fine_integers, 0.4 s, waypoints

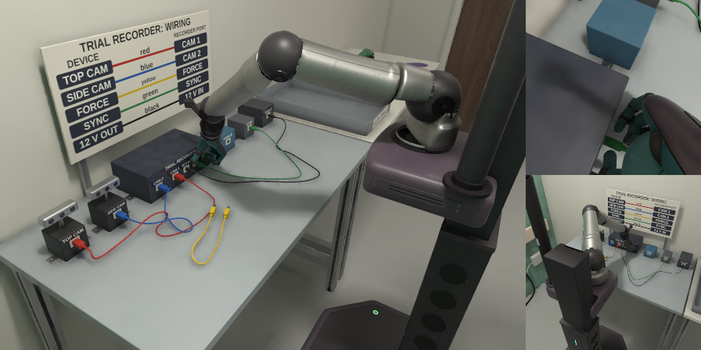R 687 74 839, 33 40 -85, 0 -91 -42, 14, tips 17 26 107, 17 68 108, 7 44 73, -10 40 62, -21 39 58. Base. Camera -41 916 1502, 42 -73 -54, -85 -52 3
68696,7380,83895,-26677,995,-4602,1424,1704,2647,10672,1706,6784,10814,661,4357,7265,-970,4032,6235,-2147,3947,5784,0,0,0

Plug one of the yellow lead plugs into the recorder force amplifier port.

64026,6386,90362,-26682,991,-4597,1387,1711,2663,10670,1681,6770,10815,662,4364,7304,-968,4032,6605,-2136,3959,5921,2,11,0
